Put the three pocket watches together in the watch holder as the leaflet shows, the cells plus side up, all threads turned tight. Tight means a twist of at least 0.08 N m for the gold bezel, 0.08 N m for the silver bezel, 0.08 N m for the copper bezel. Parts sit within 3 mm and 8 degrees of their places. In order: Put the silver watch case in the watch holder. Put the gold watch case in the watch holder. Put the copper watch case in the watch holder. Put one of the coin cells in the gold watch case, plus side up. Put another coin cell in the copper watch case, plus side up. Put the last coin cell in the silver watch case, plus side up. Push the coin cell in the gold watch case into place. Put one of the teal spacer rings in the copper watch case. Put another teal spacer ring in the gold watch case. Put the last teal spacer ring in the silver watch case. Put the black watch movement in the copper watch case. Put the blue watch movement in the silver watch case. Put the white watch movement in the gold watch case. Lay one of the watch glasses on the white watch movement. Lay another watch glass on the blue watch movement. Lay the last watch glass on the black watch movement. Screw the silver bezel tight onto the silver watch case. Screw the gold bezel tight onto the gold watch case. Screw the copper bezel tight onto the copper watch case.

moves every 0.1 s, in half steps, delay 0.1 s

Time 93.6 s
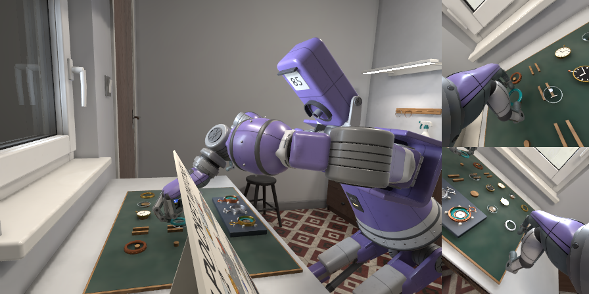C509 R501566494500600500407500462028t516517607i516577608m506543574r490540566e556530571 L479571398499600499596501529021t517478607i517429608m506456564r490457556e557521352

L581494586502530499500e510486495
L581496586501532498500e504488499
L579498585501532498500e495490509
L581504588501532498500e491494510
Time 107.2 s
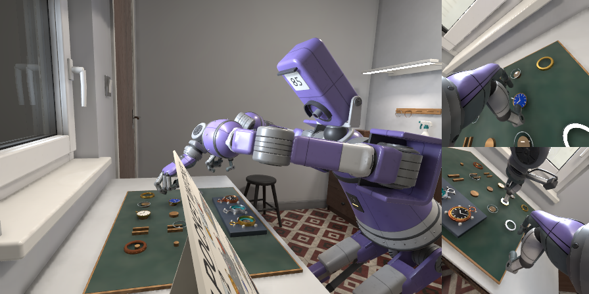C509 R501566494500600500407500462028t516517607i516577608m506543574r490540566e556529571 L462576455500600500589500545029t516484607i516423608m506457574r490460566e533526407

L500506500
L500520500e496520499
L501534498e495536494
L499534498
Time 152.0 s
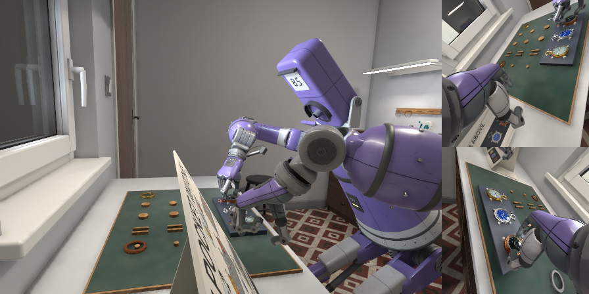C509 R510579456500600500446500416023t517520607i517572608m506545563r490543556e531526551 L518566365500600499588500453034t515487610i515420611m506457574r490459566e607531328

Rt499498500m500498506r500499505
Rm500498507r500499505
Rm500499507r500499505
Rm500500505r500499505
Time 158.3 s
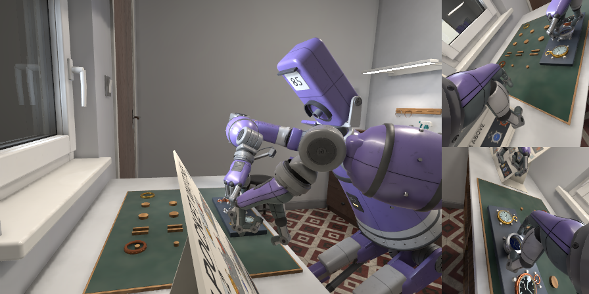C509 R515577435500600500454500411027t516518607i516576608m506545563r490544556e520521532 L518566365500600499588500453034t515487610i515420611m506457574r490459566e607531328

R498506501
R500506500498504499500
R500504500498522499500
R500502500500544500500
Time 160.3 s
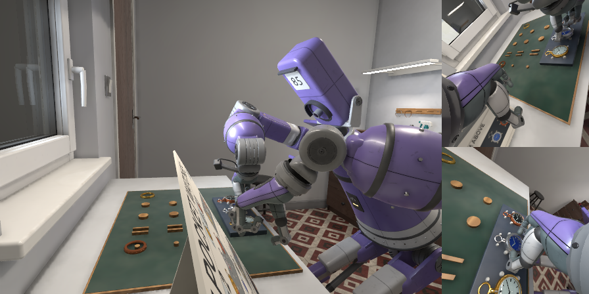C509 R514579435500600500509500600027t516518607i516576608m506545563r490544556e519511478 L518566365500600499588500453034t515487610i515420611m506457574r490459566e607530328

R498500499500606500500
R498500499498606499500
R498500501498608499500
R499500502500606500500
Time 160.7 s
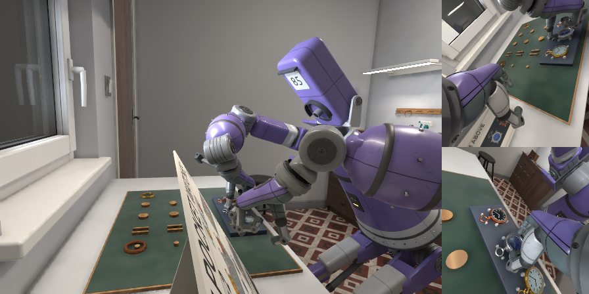C509 R514579435500600500580500560027t516518607i516576608m506545563r490544556e516515485 L518566365500600499588500453034t515487610i515420611m506457574r490459566e608530329

R499500502500606500500
R499500502500600500500
R499500502500584500500
R499500502500562500500
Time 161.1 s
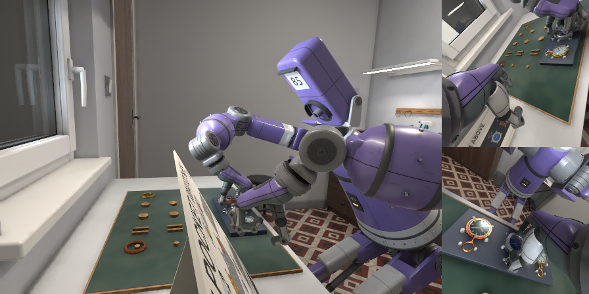C509 R514579435500600500600500498027t516518607i516576608m506545563r490544556e515515497 L518566365500600500588500453034t515487610i515420611m506457574r490459566e608530328

R500500500498534501500
hold
R502500501500502500500
hold
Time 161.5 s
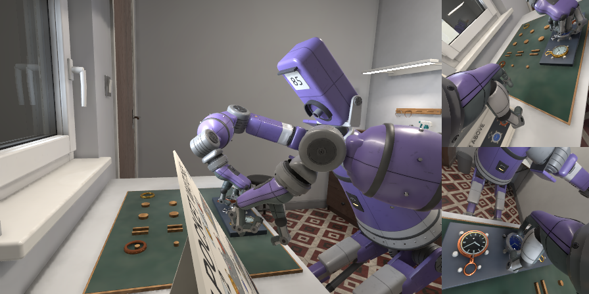C509 R514579435500600500595500469027t516518607i516576608m506545563r490544556e515514505 L518566365500600499588500453034t515487610i515420611m506457574r490459566e608530328

hold
R500498500t500507498i501493498
R500496500t500502499i500498499
Rt500499500i500501500
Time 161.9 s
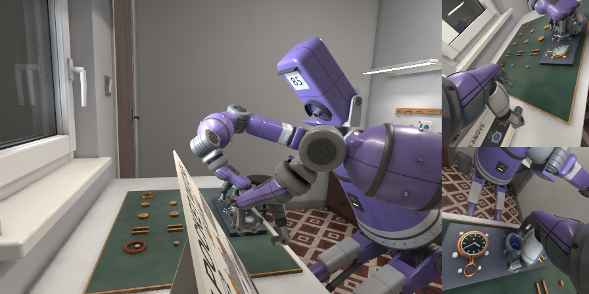C509 R514579435500600500595500469027t516518607i516576608m506545563r490544556e515514505 L518566365500600499588500453034t515487610i515420611m506457574r490459566e608530328

R500494500500496500500t500498500
R500494500500478500500t499497501i500502500
R500496500499456502500t499496503i499504503m500499504r500498503e498502462
R500500500500428500500m500498507r500497506
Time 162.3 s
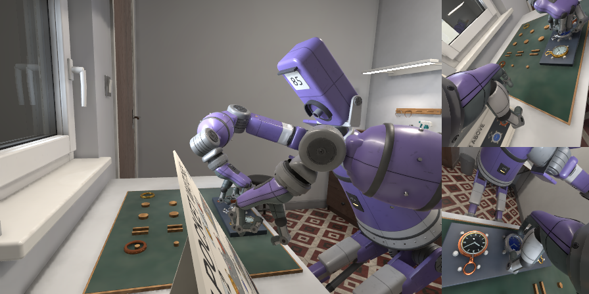C509 R514578435500600500597500475030t516516607i516577608m506545563r490544556e515514503 L518566365500600499588500453034t515487610i515420611m506457574r490459566e607530329

R502500501500404500500t500498501m500498507r500497507
R501500498500394500500m500500506r500499505e507504417
R501500498500394500500m500501505r500500504
R500500500502394501500
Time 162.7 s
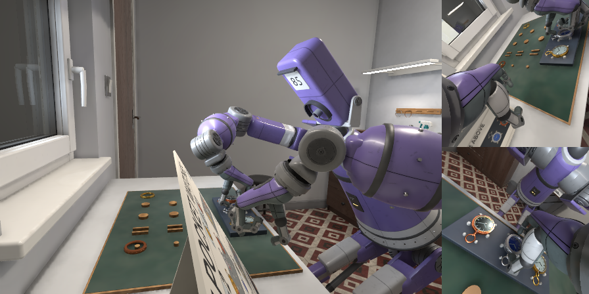C509 R514577435500600499590500543034t515513609i515581611m506543572r490540564e516515486 L518566365500600499588500453034t515487610i515420611m506457574r490459566e607531328

R500500500501390502500
R500500500499394502500
R500500500500392500500e512478479
R500500500502394501500
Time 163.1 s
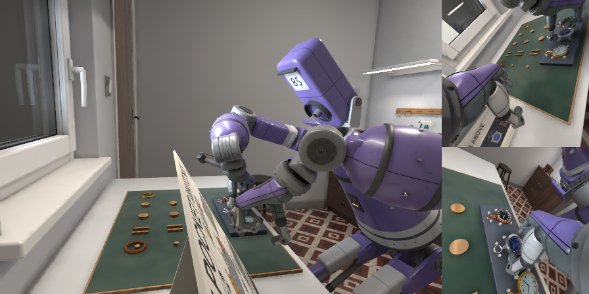C509 R514577435500600499543500590034t515513609i515581611m506544574r490540566e518514480 L518566365500600499588500453034t515487610i515420611m506457574r490459566e607531328

R500500500502392501500
R500500500500394500500
R500500500498394499500e501474534
R502500501500394500500
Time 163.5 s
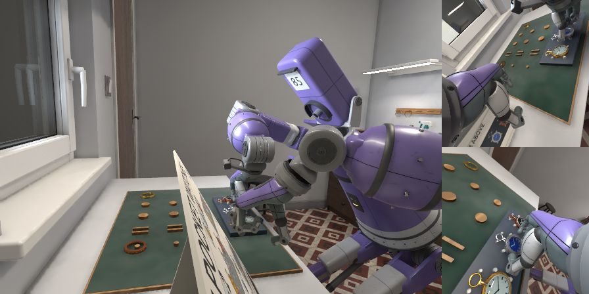C509 R514578435500600500459500591034t515513609i515581611m506544574r490540566e519508483 L518566365500600499588500453034t515487610i515420611m506457574r490459566e607530328

R502500501500394500500
R500500500500394500500
R498500499500392500500
R500500500500392500500e489518597
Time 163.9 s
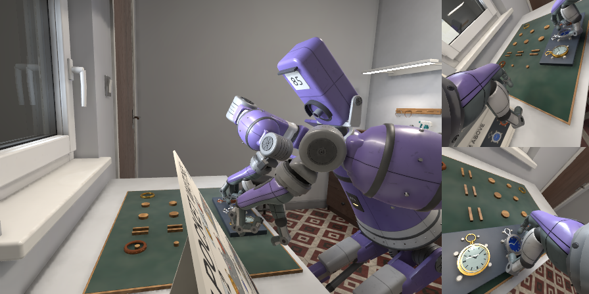C509 R514578435500600500412500547034t515513609i515581611m506544574r490540566e519506492 L518566365500600500588500453034t515487610i515420611m506457574r490459566e608530328

R502500501500396500500
R499500502500416500500
R499500502500436500500t501503498i501497497
R500504500499466498500t500503500i500497499
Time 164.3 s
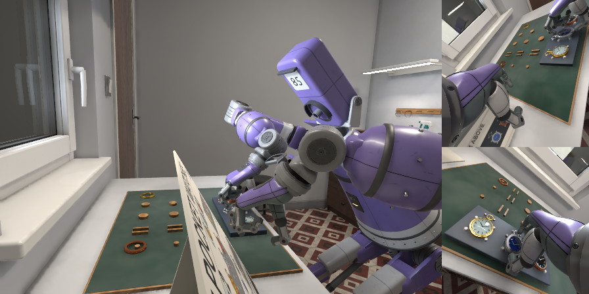C509 R514577435499600500404499472034t515513609i515581611m506544574r490540566e518510514 L518566365500600500588500453034t515487610i515420611m506457574r490459566e608531328

R500508500t500503498i500498498
Rt501504498i501496499
hold
Rt501503499
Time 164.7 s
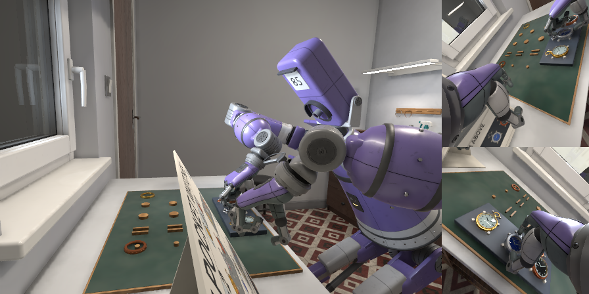C509 R515578435500600500407500462028t516517607i516577608m506544574r490540566e518511516 L518566365500600499588500453034t515487610i515420611m506457574r490459566e608531328

R498502499t500501499i500498499
Rt499504499i500496498m500500499r500500499
R500500500t500507499i501494498m500500497r500500497
Ri501493498
Rm500500497r500500497
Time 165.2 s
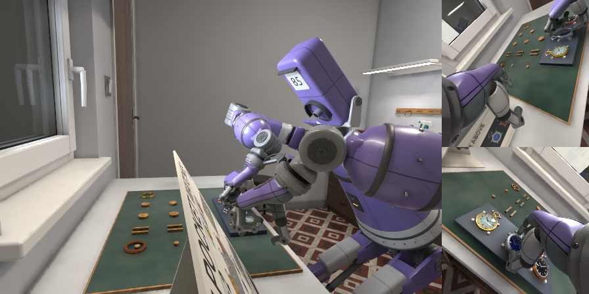C509 R514578435500600500407500463027t516518607i516576608m506544573r490540565e518511516 L518566365500600499588500453034t515487610i515420611m506457574r490459566e607531328

Rt500507498m500500497r500500497
R500500500500504500500m500500497
R500500500500520500500m500500497r500500497
R500500500502544501500
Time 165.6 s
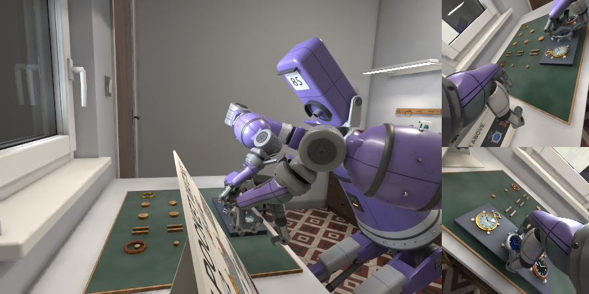C509 R514578435500600500407500463027t517518607i516576608m506544569r490540561e518511515 L518566365500600499588500453034t515487610i515420611m506457574r490459566e607531328

R500500500502574501500m500500497r500501497
R498500499500594500500
R498500499499604502500m500500497r500501498e500498406
R500500500502606501500
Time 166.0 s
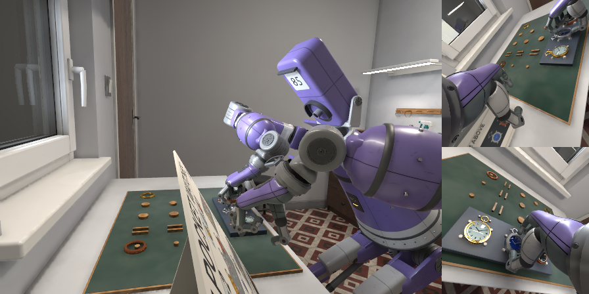C509 R514578435501600500400501510027t517518607i516576608m507544565r490541557e516510502 L518566365500600499588500453034t515487610i515420611m506457574r490459566e607531328

R500500500502606501500e510496422
R500500500500610500500m500501499r500501499e514494429
R500500500499610502500
R500500500500608500500e513496454
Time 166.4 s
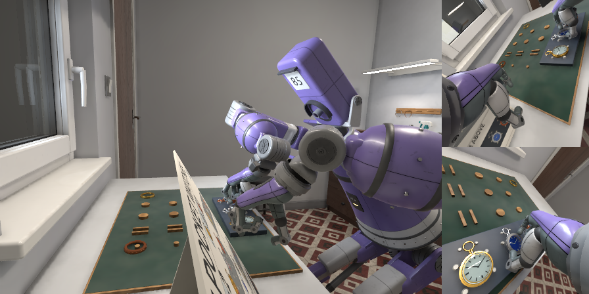C509 R514578435500600500435500576027t517518607i516576608m507544563r490542556e518510486 L518566365500600499588500453034t515487610i515420611m506457574r490459566e607530328

R500500500500606500500e512494466
R500500500500604500500
R500500500500606500500
R499500502500606500500
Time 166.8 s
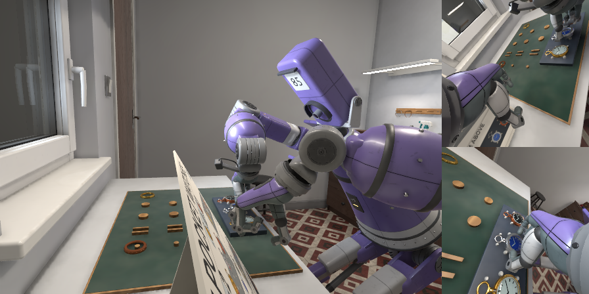C509 R514579435500600500516500599027t517518607i516576608m507545563r490543556e519512479 L518566365500600499588500453034t515487610i515420611m506457574r490459566e607531328

R499500502500606500500e490510520
R500500500500604500500
R500500500500606500500e483516551
R499502502500606500500
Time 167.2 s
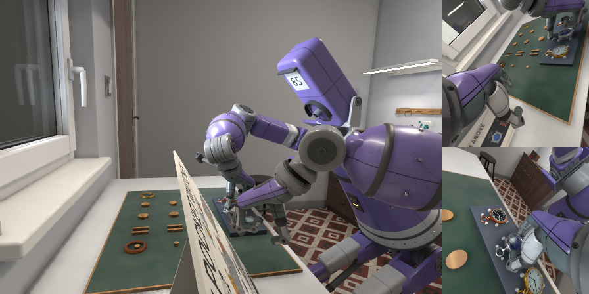C509 R514578435500600500574500567027t516518607i516576608m507545563r490543556e518513482 L518566365500600499588500453034t515487610i515420611m506457574r490459566e607530328

R499500502500606500500
R499500502500604500500
R500500500498584499500
R500500500498564499500e505484556
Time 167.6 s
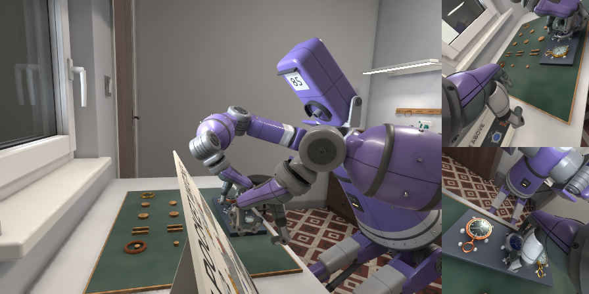C509 R514579435500600500600500499027t516518607i516577608m507545563r490543556e515515497 L518566365500600500588500453034t515487610i515420611m506457574r490459566e607531328

R500500500500534500500
hold
hold
hold
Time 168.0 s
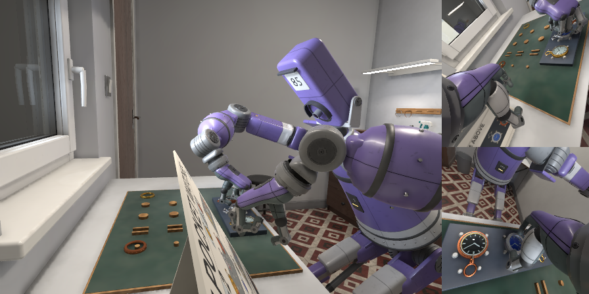C509 R514579435500600500595500469027t517518607i516577608m507545563r490543556e516513504 L518566365500600499588500453034t515487610i515420611m506457574r490459566e607531328

R500498500t500503499i501496499
R500496500t499500500i500499500
R500494500t500499500i500501500
R500494500500496500500t499498501i499502500
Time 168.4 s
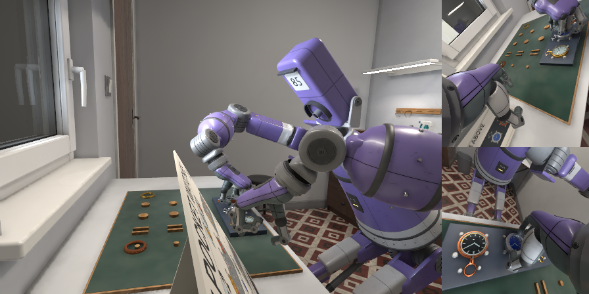C509 R514578435500600500595500469028t516518607i516576608m507545563r490543556e516513504 L518566365500600499588500453034t515487610i515420611m506457574r490459566e607531328

R500496500500480500500t499496503i499504503m500499502r500499502
R500498500500458500500m500499505r500499505
R500500500500432500500t500497501m500498507r500499505
R500500500500410500500m500499507r500499506
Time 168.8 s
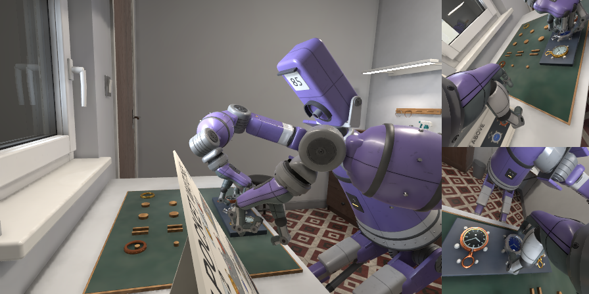C509 R514577435500600500599500488033t515514610i515580611m507544566r490542559e515513501 L518566365500600499588500453034t515487610i515420611m506457574r490459566e607531328

R501500498500398500500m500500506r500499505
R501500498499398502500i500500499r500499504e510498428
R500500500499398502500
R500500500501398502500r500500501
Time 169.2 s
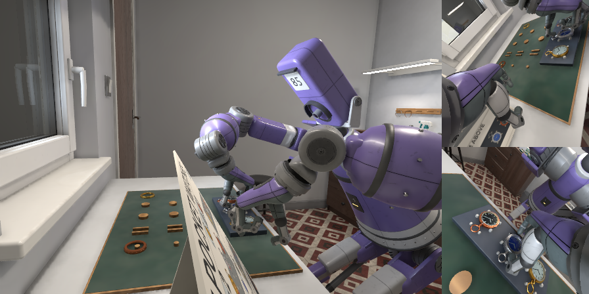C509 R514577435500600499577500564034t516513609i515580610m506543574r490540565e517515484 L518566365500600499588500453034t515487610i515420611m506457574r490459566e607531328

R500500500502398501500m500500501r500500501
R500500500502398501500
R500500500500400500500e509480490
R500500500500400500500
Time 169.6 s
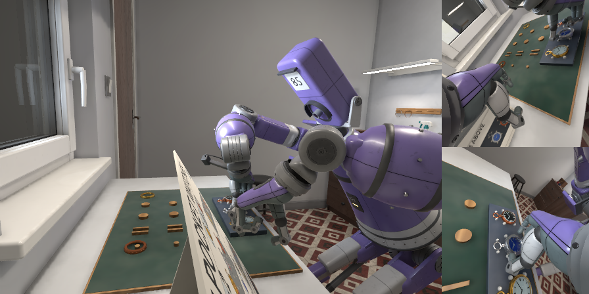C509 R514577435500600500524500597034t516513609i515580610m506543574r490540566e518514480 L518566365500600499588500453034t515487610i515420611m506457574r490459566e607531328

R502500501500400500500
R500500500500398500500e503474524
R500500500500400500500
R500500500500398500500
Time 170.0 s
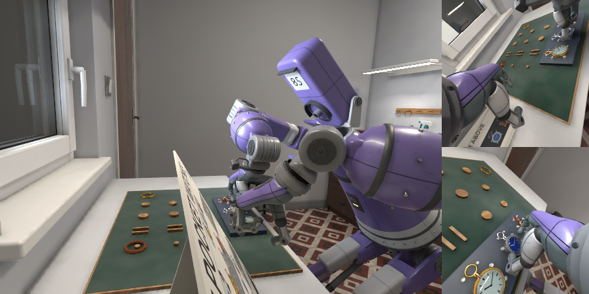C509 R514577435500600500446500584034t516513609i515580610m506543574r490540566e519508483 L518566365500600500588500453034t515487610i515420611m506457574r490459566e607531328

R500500500500398500500
R500500500500402500500e496484563
R502500501500420500500
R502500501500440500500t500503498i500497498
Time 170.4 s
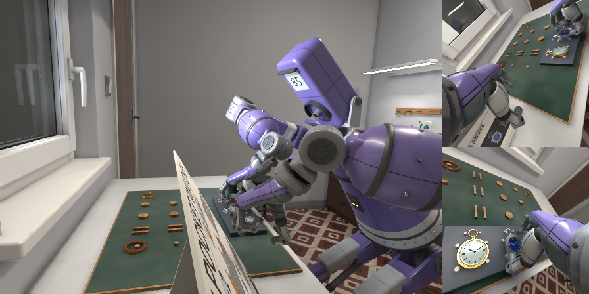C509 R514577435500600500407500537034t516513609i515580610m506543574r490540566e519506492 L518566365500600500588500453034t515487610i515420611m506457574r490459566e607531328

R500506500500468500500t500504499i500497499m500500499r500500499
R498510499t500503498i500498498m499500500r499500500
R500510500t501504499i501496499r499500500
R500506500500500500500r500500501
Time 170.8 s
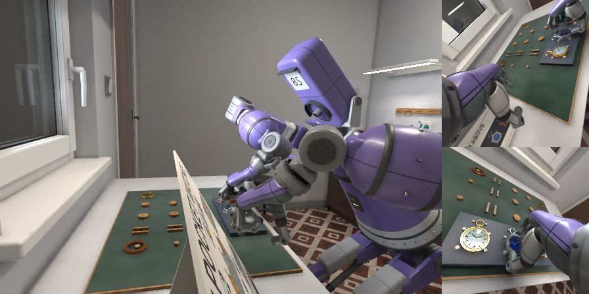C509 R514579435500600500402500518029t516516607i516577608m506543574r490540566e518506498 L518566365500600499588500453034t515487610i515420611m506457574r490459566e608530328

Rt500498500i501495500r501500500
Rt500503499i500498499m501500500
Rt500506499i500496499m501500498r500500498
Ri500497499m501500497r500500497
Ri501496499m500500497r500500497
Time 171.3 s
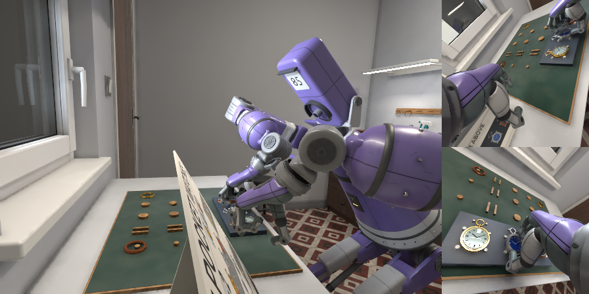C509 R514579435500600500402500517027t516517607i516576608m506543573r490540565e518506498 L518566365500600499588500453034t515487610i515420611m506457574r490459566e607530328

R500502500500504500500t501507498i501495498m500500497r500500497
R500502500500522500500i501494498m500500497r500500497
R498502499500546500500
R498502499500576500500i501493498m500500497r500500497e504504445
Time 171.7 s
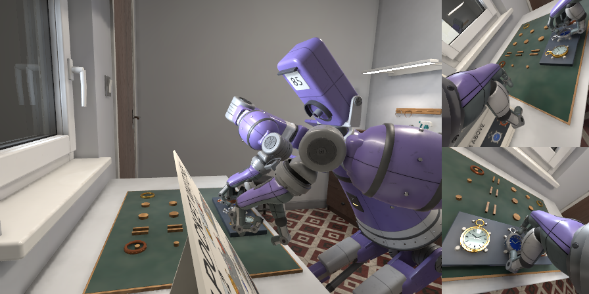C509 R515579435500600500403500523027t516518607i516577607m506544570r490540561e518506497 L518566365500600499588500453034t515487610i515420611m506457574r490459566e607530329

R498502499500600500500
R498502499500610500500m500500497r500501497
R498502499500612500500
R500502500500614500500m500500497e501524461
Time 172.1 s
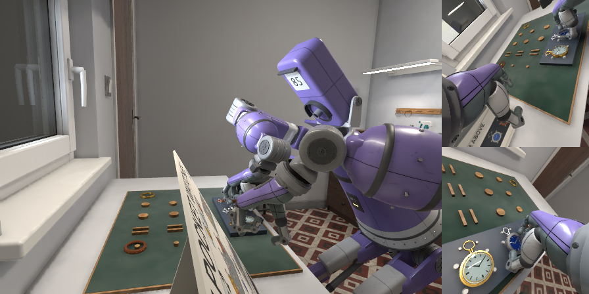C509 R514579435500600500435500576027t516518607i516577607m507544566r490541558e519508485 L518566365500600499588500453034t515487610i515420611m506457574r490459566e607531328

R500502500500610500500m500501498r500501499e509500469
R499502502500612500500
R499500502500610500500e497512497
R499500502500610500500t499507498m500501499r500501499
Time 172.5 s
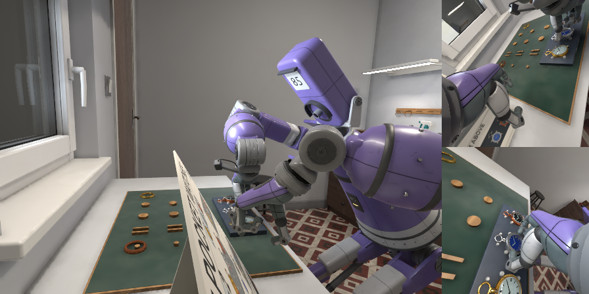C509 R514579435500600500509500600027t517518607i516577607m507544564r490542557e520511478 L518566365500600499588500453034t515487610i515420611m506457574r490459566e607531328

R500500500500608500500
R500500500501588498500
R500500500501564498500
R500500500500534500500
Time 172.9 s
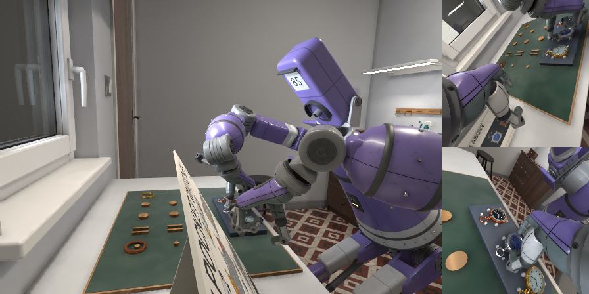C509 R514579435500600500574500568028t516518607i516577607m507545563r490543556e517514482 L518566365500600499588500453034t515487610i515420611m506457574r490459566e607531328

hold
R500500500500502500500
hold
Rt501505499i501494499
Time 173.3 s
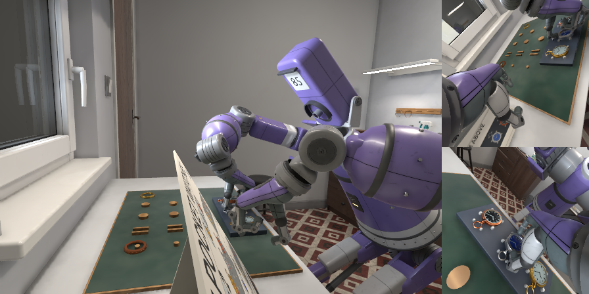C509 R514579435500600500583499556028t516518607i517577608m507545563r490543556e517515484 L518566365500600499588500453034t515487610i515420611m506457574r490459566e607531328

Rt500502500i500498500
R499498502t500499500i500501500
R498496501i500502500
R498494499498496499500t499498501i499503502
R501494498498478499500t499496503i499503503m500499503r500499502
R502494501499454502500m500499506r500499505
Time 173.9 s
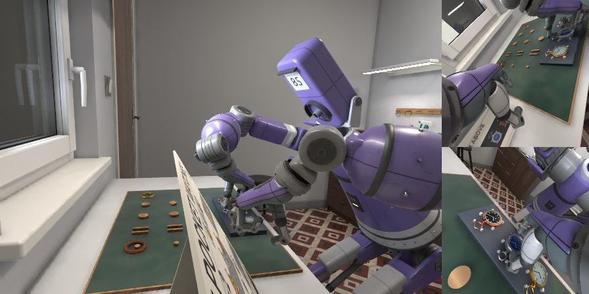C509 R514578435501600500583500556030t515517607i516579608m507545563r490543556e517515485 L518566365500600499588500453034t515487610i515420611m506457574r490459566e607531328

R500496500501426502500t500497501r500499505
R500498500500404500500m500500506r500499506
R500500500500390500500m500500505r500499505
R500500500500388500500m500499505r500499504e510476493
